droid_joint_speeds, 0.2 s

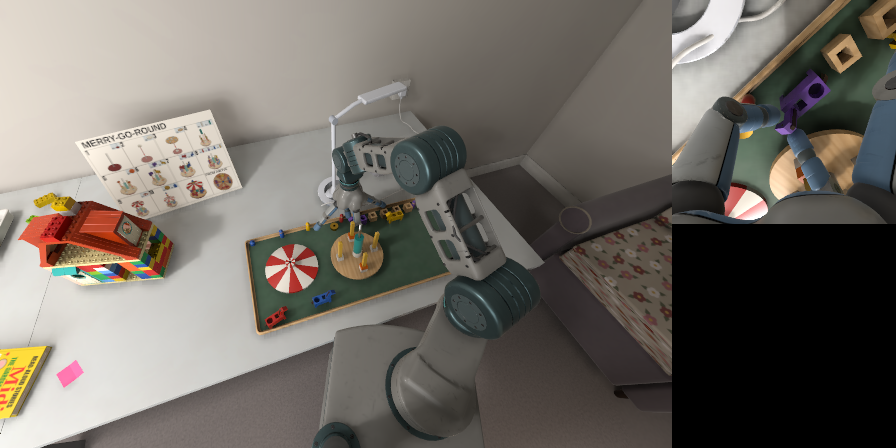R joints 27 -67 48 84 2 53 -171, 545 196 797, -5 -7 -100, -87 -49 8, 18, tips 0 -19 158, 124 0 138, 0 19 158, -124 0 138. Torso joints 564. Base. Head 8 55. Camera 11 173 1525, 57 8 -82, 14 -99 0

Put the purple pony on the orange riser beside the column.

[0.00, 0.00, 0.00, 0.00, 0.00, 0.00, 0.00, 0.91, 0.000, 0.020, 0.000, 0.000, 0.000, 0.000, 0.000, -0.019, 0.000, 0.000, 0.000, 0.000, 0.000, 0.000, 0.000, 0.00, 0.00, 0.00]
